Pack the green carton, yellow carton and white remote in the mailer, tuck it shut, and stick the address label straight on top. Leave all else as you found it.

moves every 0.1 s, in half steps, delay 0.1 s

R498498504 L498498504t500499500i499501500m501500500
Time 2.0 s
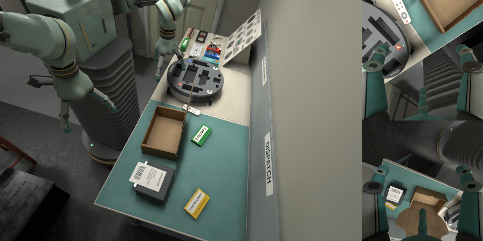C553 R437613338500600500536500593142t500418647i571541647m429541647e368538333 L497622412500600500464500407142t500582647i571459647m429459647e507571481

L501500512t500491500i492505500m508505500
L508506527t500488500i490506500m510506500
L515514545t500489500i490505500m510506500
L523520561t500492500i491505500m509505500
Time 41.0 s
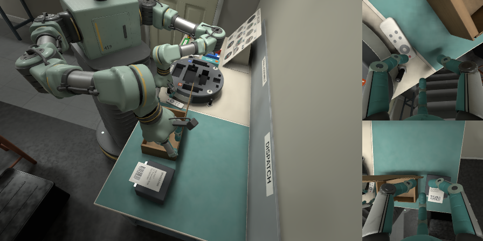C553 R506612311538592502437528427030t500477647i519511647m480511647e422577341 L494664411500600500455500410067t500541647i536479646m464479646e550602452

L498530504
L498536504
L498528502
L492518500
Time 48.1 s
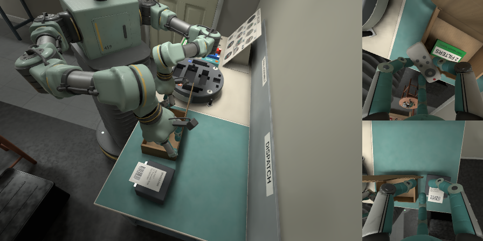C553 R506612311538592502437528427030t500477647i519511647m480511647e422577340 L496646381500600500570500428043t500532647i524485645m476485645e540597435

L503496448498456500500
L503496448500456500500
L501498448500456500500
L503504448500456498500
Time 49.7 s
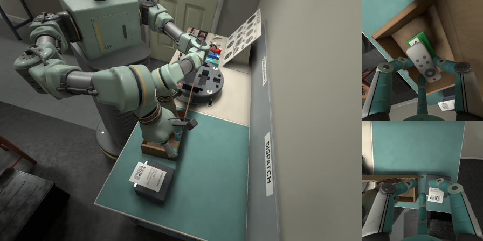C553 R506612311538592502437528427030t500477647i519511647m480511647e422577340 L498653360500600500598500479043t500532647i524485645m476485645e529603423

L502544502
L500536504
L500528502
L500520504
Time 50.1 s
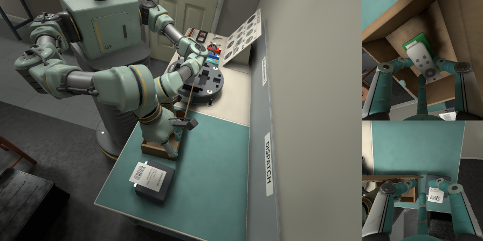C553 R506612311538592502437528427030t500477647i519511647m480511647e422577340 L498662360500600500598500480043t500532647i524485645m476485645e529609423

L500514502t500492498i498505499m502505499
L500506502t500497500i499502500m501502500
Lt500501500i501500500m499500500
Lt500502500i502499500m498499500
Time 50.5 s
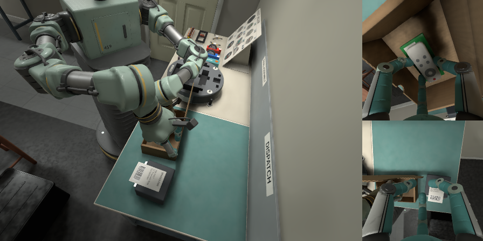C553 R506612311538592502437528427030t500477647i519511647m480511647e422577340 L498665360500600500598500480045t500534647i524485646m476484646e528611424

Lt500503499i503498500m497498500
Lt500503499i504498500m496498500
Lt500505499i507497500m493497500
Lt500503500i507497501m493497501
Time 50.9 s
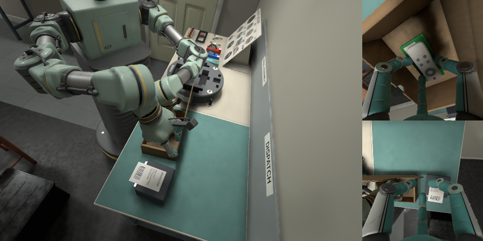C553 R506612311538592502437528427030t500477647i519511647m480511647e422577340 L498665360500600500598500480052t500537647i527483646m473483646e528611424

hold
Lm497499501
hold
Li501500500m499500500
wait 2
L500478504
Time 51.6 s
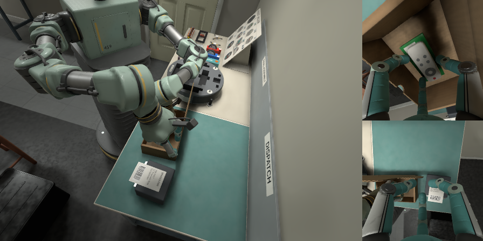C553 R506612311538592502437528427030t500477647i519511647m480511647e422577340 L498665360500600500598500480063t500540647i534480647m466480647e528611424

L500454506t500496500i497502500m503502500
L501428512498506498500t500488500i490506500m510506500
L503414522496512496500t500488500i490506500m510506500
L508414541492522494500t500488500i490506500m510506500
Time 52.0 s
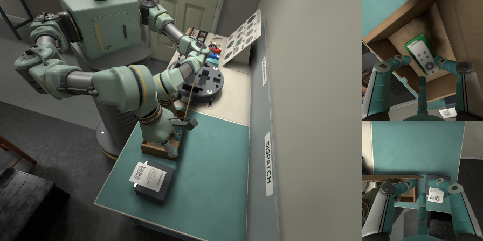C553 R506612311538592502437528427030t500477647i519511647m480511647e422577340 L499656361501600500598499478050t500532647i529484647m471483647e529607424

L513420557490532491500t500497499i496502499m504502499
L516432565489538489500t500494498i492505497m508505497
L516440565489540487500t500499500i499500500m501501500
L518448563487538487500t500496499i496502499m504502499e539472550
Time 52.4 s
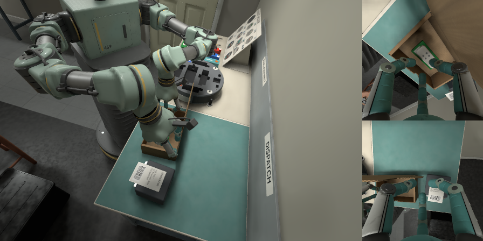C553 R506612311538592502437528427030t500477647i519511647m480511647e422577340 L501642370506600492591491460031t500524645i520489645m480488645e536597430

L521450561487538487500t500500501i500500501m500500501
L525452558489538487500t500499500i498501500m502501500
L529452554489538487500t500501501i501500501m499500501
L533454550489538487500t500498499i498501499m502502499
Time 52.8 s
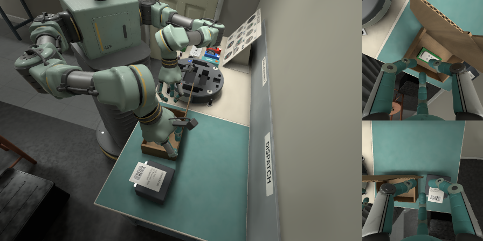C553 R506612311538592502437528427030t500477647i519511647m480511647e422577340 L505634381511598482577480440028t500523646i519489646m481489646e544591441

L537456546489540489500t500500501i501500501m499500501
L542456542489540489500m499499501
L546458537489538487500t500501501
L548458533487538487500
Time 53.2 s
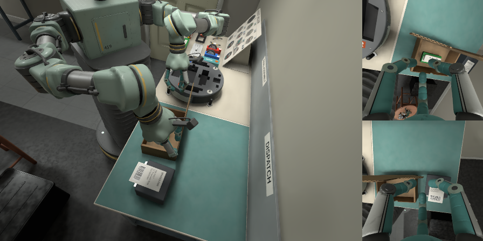C553 R506612311538592502437528427030t500477647i519511647m480511647e422577340 L513626388512595471558470425029t500523647i520489647m480489647e551586454

L550458529489538487500
L547464525489534489500
L541468520490528491500
L525480511
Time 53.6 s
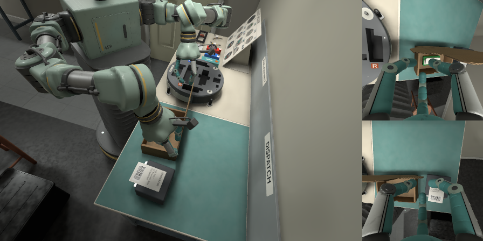C553 R506612311538592502437528427030t500477647i519511647m480511647e422577340 L522619393511592461537460416030t500523647i520489647m480488647e555583468

L510490505498508498500
hold
hold
hold
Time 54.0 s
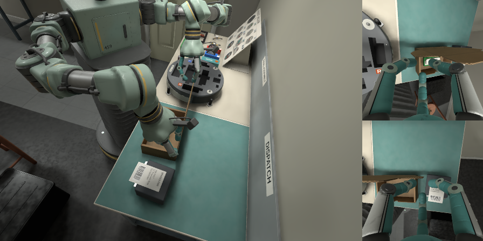C553 R506612311538592502437528427030t500477647i519511647m480511647e422577340 L524617394510591459532458415030t500523647i520489647m480488647e556583473

hold
hold
R508508508 L508502494
R517520515 L519508487
R527536522 L523518485
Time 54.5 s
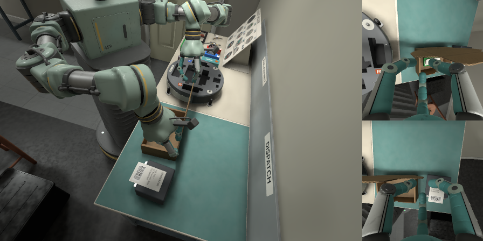C553 R507613312538592502437528427030t500477647i519511647m480511647e423577341 L525618393511591459532458415030t500523647i520489647m480488647e556584473

R529544522 L521528487
R521550517e528540504 L510534493
R510548509 L502536498
R500542504 L498532502
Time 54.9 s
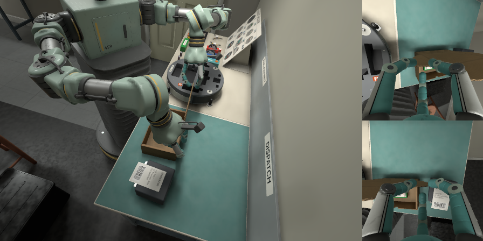C553 R512621315538592502437528427030t500477647i519511647m480511647e426582341 L529623391510591460532458415030t500523647i520489647m480488647e557587473

R496534502 L496528502
R496526502 L496522500
R496524502 L498518502
L498510502
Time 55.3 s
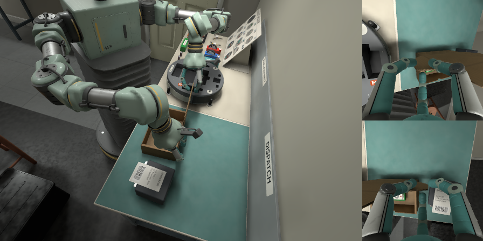C553 R512628315538592502437528427030t500477647i519511647m480511647e425588340 L529629391511591459532458415030t500523647i520489647m480488647e557591473

R498504504
hold
Rt500505500i497498500m504498500 Lt500495500i496502500m504502500
Ri496498500m505497500 Lt500494500i495502500m505503500
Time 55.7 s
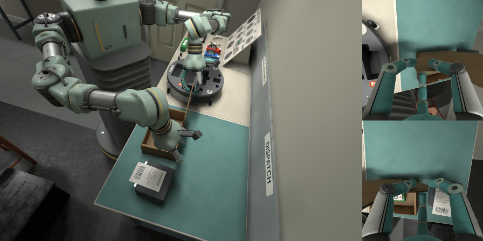C553 R512630315538592502437528427029t500477647i519511647m480511647e425589340 L529630391511591459532458415030t500523647i520489647m480488647e557592473

Rt500506500i496498500 Lt500494500i495502500
Rt500506500i496497500m505497500 Lt500494500i495503500m505503500
Rt500506500i496497500m505497500 Lt500494500i495503500m505503500
Rt500506500i496497500m505497500 Lt500494500i495503500m505503500
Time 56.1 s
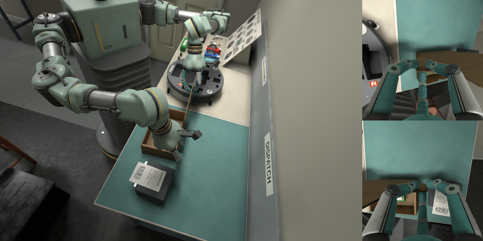C553 R512630315538592502437528427016t500485647i515508647m486508647e425589340 L529630391511591459532458415016t500515647i514492647m486492647e557592473

Rt500506500i495498500m505497500 Lt500494500i495503500m505503500
Rt500506500i495498500m501499500 Lt500494500i495503500m505503500
Rt500507499i495498500 Lt500494499i495503499m501501499
Ri495497500 Lt500495499i494503499
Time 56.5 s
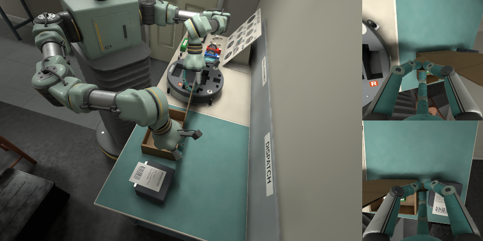C553 R512629315538592502437528427007t500490648i510506647m488507648e425589340 L529630391511591459532458415005t500508648i509495647m489494648e557592473

Rt500505499i495497500m501499499 Lt500496498i496502498m507504497
Rt500504498i497498498m505497497 Lt500493496i491505495m513508494
Rt500508496i493496495m511494495 Lt500489494i487508491m517510491
Rt500512493i488493491m515491491 Lt500488493i486508490m516510490
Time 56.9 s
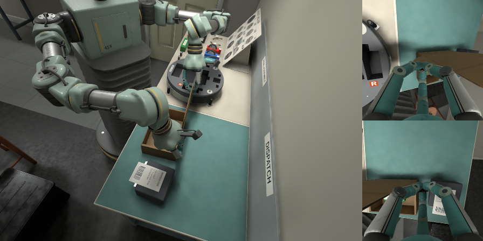C553 R512630315538592502437528427003t500493648i507504647m488507647e425589340 L529630391510591459532458415001t500507647i507496647m490494648e557592473

Rt500512493i487492491m516490491 Lm516509490
Li487507491
Lt500489494
hold
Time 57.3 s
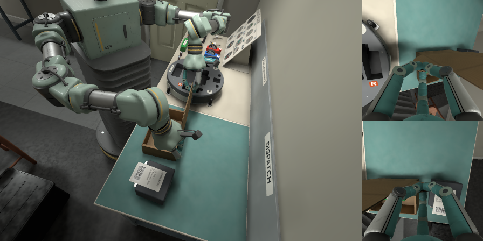C553 R512630315538592502437528427001t500494647i506504646m490507647e425589340 L529630391510591459532458415000t500506647i506497646m491495647e557592473

hold
hold
hold
R496496500
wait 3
R494496500506508500500 L494498504498492502500
R490496501510516501500 L490498503496486506500
R484496501516526499500 L484498505495476510500
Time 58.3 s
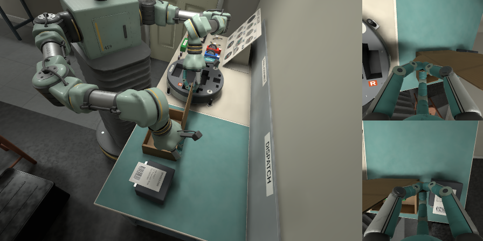C553 R512630315538593503435529429001t500494647i506503646m490506647e425589340 L528630391511591459534458416000t500506647i506497646m491495647e557592473

R480498503520532499500 L482498505493472514500
R478498503522534499500 L478498505493466516500m515509491
R478500505524536501500 L476500503491464518500
R478498507526536501500 L474500501491462518500t500492496i491504495m511508494
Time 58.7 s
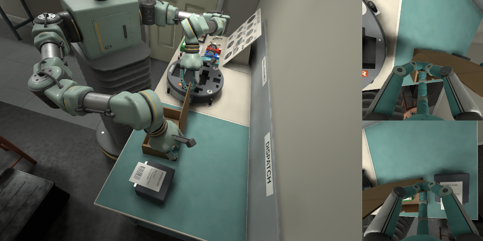C553 R509630315539592507423536447000t500494647i507503646m491507647e423590339 L525630391511590457553458426000t500506647i507497646m491494647e557594473

R479500511526536503500 L474500501491462518500
R479498513526536503500 L476500497491464518500
R479500515526534503500 L476502495491464520500t500491495i488505493m511509492
R481500517528534504500 L476502493491464520500t500490494i487506492m512510491
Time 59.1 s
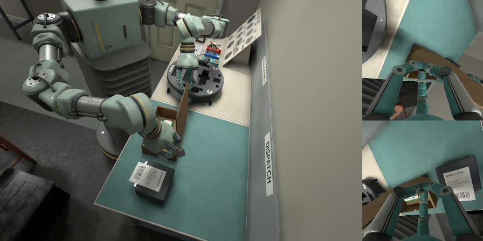C553 R506630316539591512413541472000t500494647i507503646m492508647e420591337 L521630391511589455573462443001t500506647i508497646m492494648e557597470

R483502519528534504500m511488492 L475500491491464520500t500489494i485506491m514511490
R483502523528534506500 L475500489491464520500i486506491
R483502525528534506500 L475500489491464520500
R482502527530532508500 L475502489491464520500
